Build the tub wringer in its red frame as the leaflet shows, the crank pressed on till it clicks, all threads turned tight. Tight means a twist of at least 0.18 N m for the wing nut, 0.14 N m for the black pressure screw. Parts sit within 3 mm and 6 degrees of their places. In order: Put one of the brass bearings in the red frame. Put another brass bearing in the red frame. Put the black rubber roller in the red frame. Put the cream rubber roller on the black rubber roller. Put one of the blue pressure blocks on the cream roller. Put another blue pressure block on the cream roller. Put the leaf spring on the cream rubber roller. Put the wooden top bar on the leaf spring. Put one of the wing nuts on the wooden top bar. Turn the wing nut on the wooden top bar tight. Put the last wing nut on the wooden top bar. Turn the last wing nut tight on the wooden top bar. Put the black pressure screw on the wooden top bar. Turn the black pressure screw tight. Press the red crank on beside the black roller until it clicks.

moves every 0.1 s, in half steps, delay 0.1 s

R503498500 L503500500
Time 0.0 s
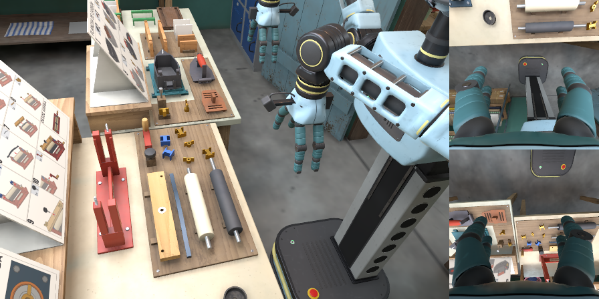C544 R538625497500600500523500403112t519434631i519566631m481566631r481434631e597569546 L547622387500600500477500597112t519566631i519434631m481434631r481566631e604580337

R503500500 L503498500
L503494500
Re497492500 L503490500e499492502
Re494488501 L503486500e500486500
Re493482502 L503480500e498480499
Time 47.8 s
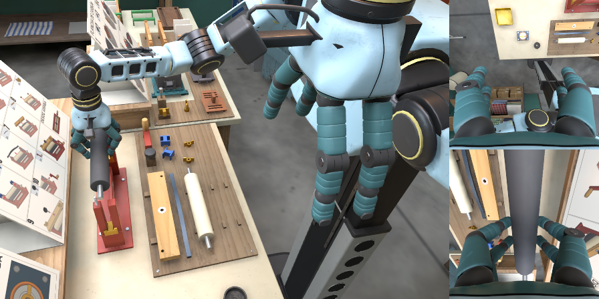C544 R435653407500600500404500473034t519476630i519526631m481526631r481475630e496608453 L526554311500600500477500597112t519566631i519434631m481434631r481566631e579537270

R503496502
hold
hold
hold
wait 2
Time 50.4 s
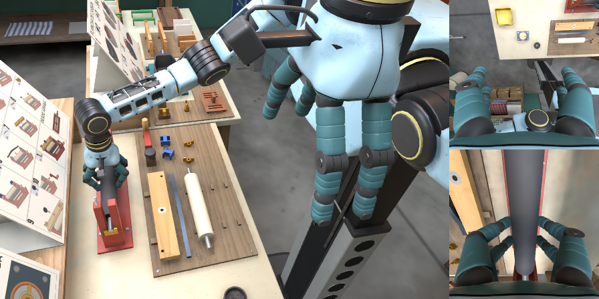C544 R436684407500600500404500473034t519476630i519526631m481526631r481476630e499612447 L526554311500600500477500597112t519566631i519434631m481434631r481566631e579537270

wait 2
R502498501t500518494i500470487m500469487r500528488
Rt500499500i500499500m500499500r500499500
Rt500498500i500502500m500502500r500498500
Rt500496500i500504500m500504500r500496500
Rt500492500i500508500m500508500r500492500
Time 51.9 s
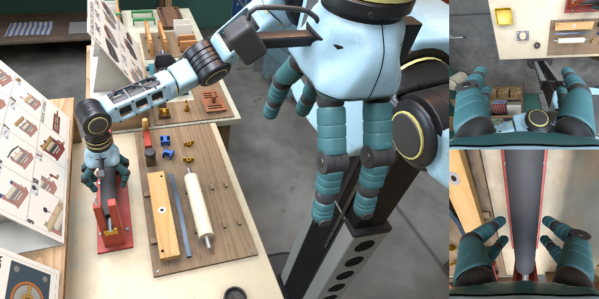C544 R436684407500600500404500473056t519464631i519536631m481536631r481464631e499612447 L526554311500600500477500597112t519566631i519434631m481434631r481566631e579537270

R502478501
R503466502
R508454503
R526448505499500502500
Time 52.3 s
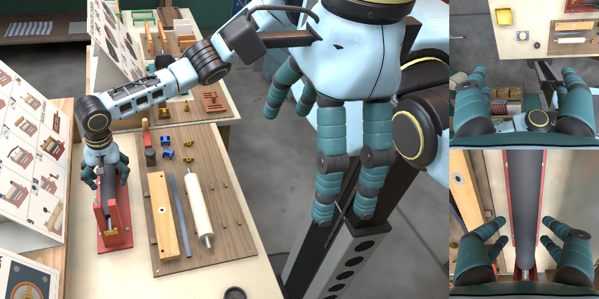C544 R436680407500600500404500473056t519464631i519536631m481536631r481464631e500612449 L526554311500600500477500597112t519566631i519434631m481434631r481566631e579537270

R552450506499500504500e527520555
R587460507498500506500
R617470507498500506500
R638482505497500508500
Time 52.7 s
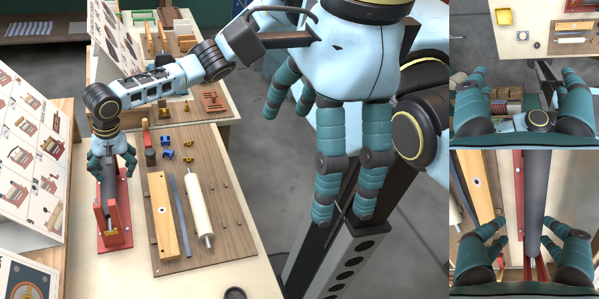C544 R446672408496600499404496473056t519464631i519536631m481536631r481464631e507618461 L526554311500600500477500597112t519566631i519434631m481434631r481566631e579537270

R648494505497500508500
R652506503497500508500
R650518501497500508500
R644534499498500509500
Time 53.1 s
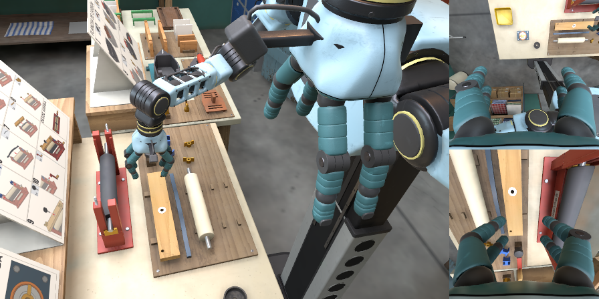C544 R467671408491600497404490473056t519464631i519536631m481536631r481464631e519622470 L527554311500600500477500597112t519566631i519434631m481434631r481566631e579537270

R634548500498500509500
R612560500498500506500
R579570501496500505500
R549566501498500503500
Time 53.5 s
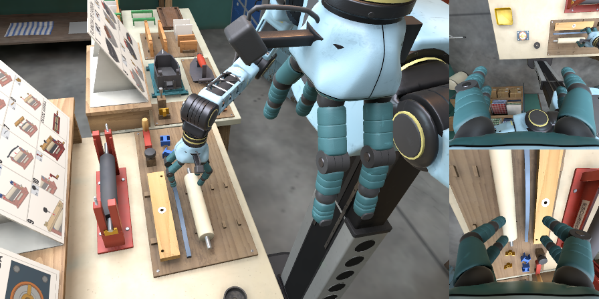C544 R492680408485599496405484473056t519464631i519536631m481536631r481464631e536623478 L527554311500600500477500597112t519566631i519434631m481434631r481566631e579536270

R523552502
R510532503
R503516502
R502506501
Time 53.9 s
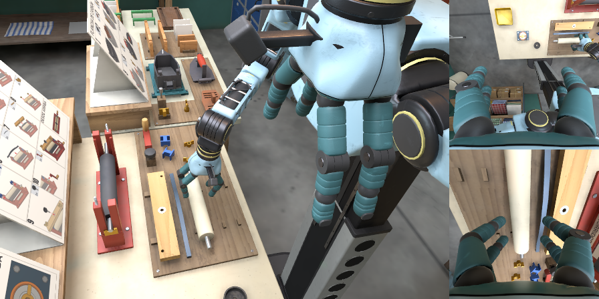C544 R496688408484599496405483474056t519464631i519536631m481536631r481464631e539624478 L526554311500600500477500597112t519566631i519434631m481434631r481566631e579536270

hold
hold
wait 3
R500500500
hold
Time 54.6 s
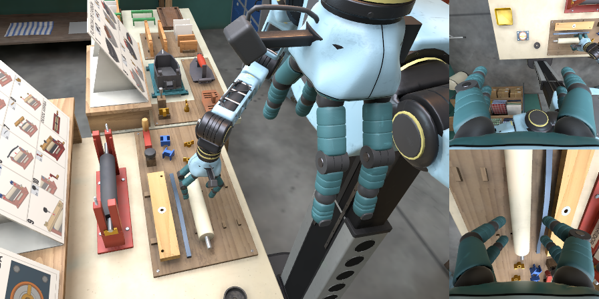C544 R496689407484599495405483473056t519464631i519536631m481536631r481464631e539624478 L526554311500600500477500597112t519566631i519434631m481434631r481566631e579536270

hold
hold
R500508503
R500518503
R502532504
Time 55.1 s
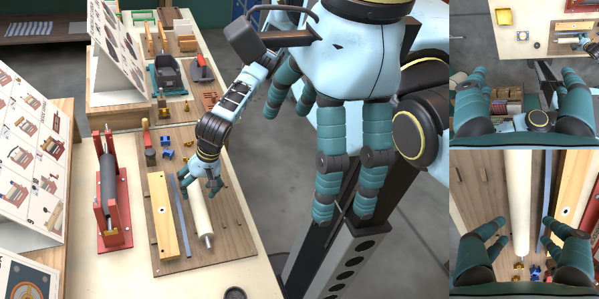C544 R496690407484599495405483473056t519464631i519536631m481536631r481464631e539624478 L526554311500600500477500597112t519566631i519434631m481434631r481566631e579536270

R503542502500500503500
R503544502
R502540501
R502528501
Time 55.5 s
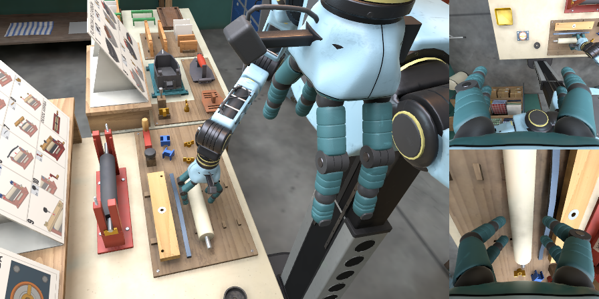C544 R496696407483598496405482473056t519464631i519536631m481536631r481464631e539625476 L526554311500600500477500597112t519566631i519434631m481434631r481566631e579536270

R502518501
R502510501
hold
hold
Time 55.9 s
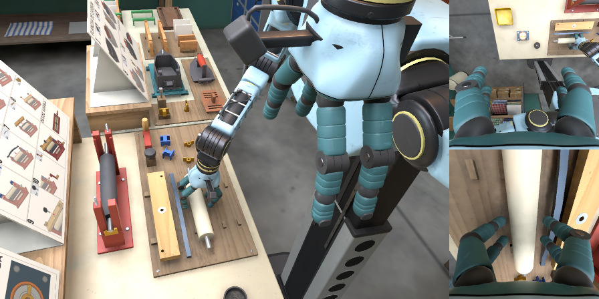C544 R496700407483598496405482473056t519464631i519536631m481536631r481464631e540625475 L526554311500600500477500597112t519566631i519434631m481434631r481566631e579536270

hold
Rt500506500i500494500m500494500r500506500
Rt500512500i500488500m500488500r500512500
Rt500512500m500488500r500512500
Rt500504499i500493499m500493499r500507499
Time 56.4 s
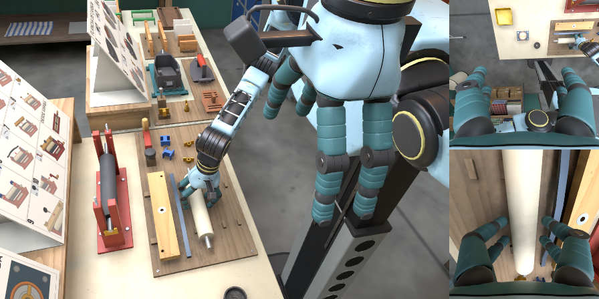C544 R496700407483598496405482473043t519471631i519530631m481530631r481470631e540625475 L526554311500600500477500597112t519566631i519434631m481434631r481566631e579536270

Rt500516494i500476492m500476492r500524491
Rt500529487i500458478m500458478r500543477
R502496501t500537481i500449466m500449466r500551465
R502488501t500535482m500450466
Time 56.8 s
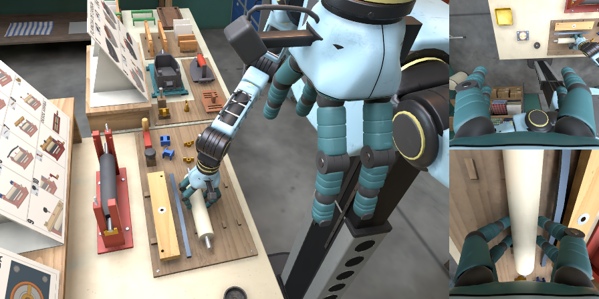C544 R496700407483598496405482473035t519475630i519526630m481526630r481475630e540625475 L526554311500600500477500597112t519566631i519434631m481434631r481566631e579536270

R500476503r500549466
R499458502e491492513
R494440501i500450466
R480416500
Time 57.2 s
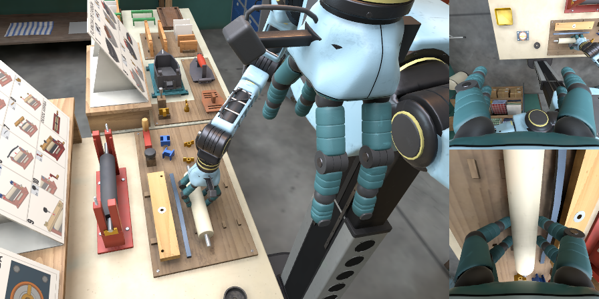C544 R496697408483598496405482473035t519475630i519526630m481526630r481475630e539625476 L526554311500600500477500597112t519566631i519434631m481434631r481566631e579536270

R462400502
R438390499
R418388500
R404392499
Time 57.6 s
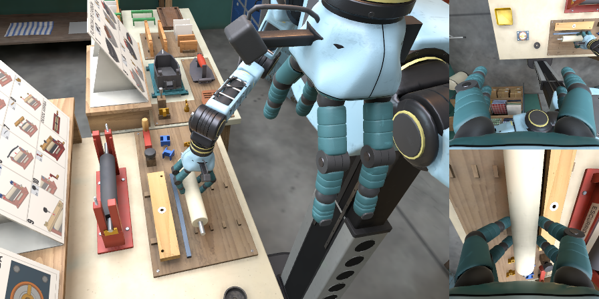C544 R488679408483598496405482473034t519475630i519526630m481526630r481475630e532623477 L526554311500600500477500597112t519566631i519434631m481434631r481566631e579536270

R396396500498500499500
R388402500
R383408501
R378416500
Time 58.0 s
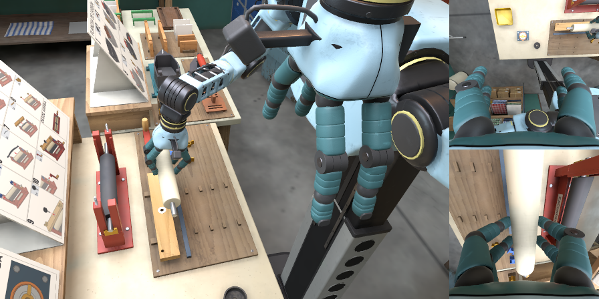C544 R470662408483599495405483473034t519475630i519526630m481526630r481475630e519621472 L526554311500600500477500597112t519566631i519434631m481434631r481566631e579536270

R376424500
R378438500
R386454500
R408478500
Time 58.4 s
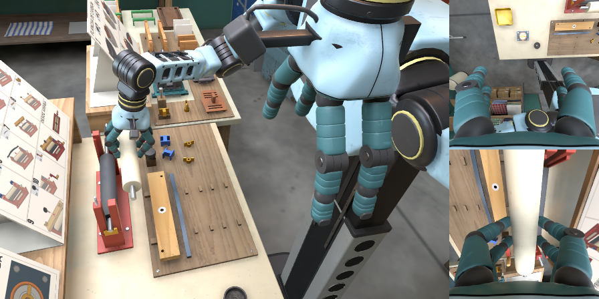C544 R450652408484599495405483473034t519475630i519526630m481526630r481475630e508617466 L526554311500600500477500597112t519566631i519434631m481434631r481566631e579537270

R433500500
R462516502
R483520503
R496514502
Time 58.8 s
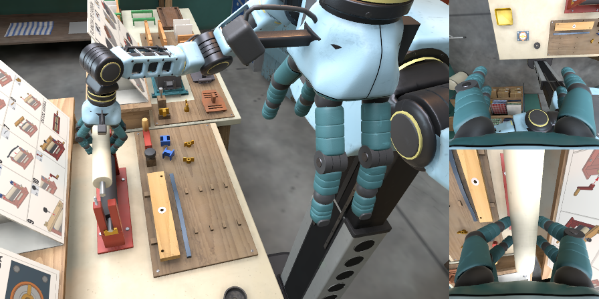C544 R436651407484599495405483473034t519475630i519526630m481526630r481475630e501612460 L526554311500600500477500597112t519566631i519434631m481434631r481566631e579537270

hold
hold
hold
hold
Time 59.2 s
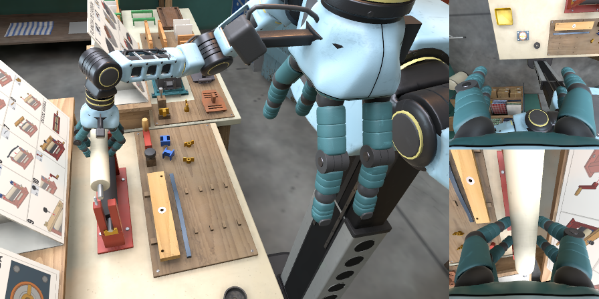C544 R435653407483598495405483473034t519475630i519526630m481526630r481475630e501613460 L526554311500600500477500597112t519566631i519434631m481434631r481566631e579537270

hold
hold
R504496501
Rt500533484i500450465m500450465r500548467
hold
R503494502
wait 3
R504502501
R504510501
